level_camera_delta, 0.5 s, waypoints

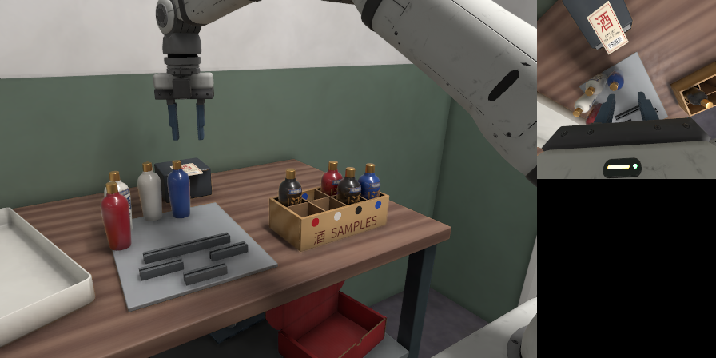R -167 169 757, 0 100 0, 100 0 6, 40. Base. Camera 363, 0 33 94, 100 0 0

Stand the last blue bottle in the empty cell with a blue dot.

R470522502500480501500 B500500500
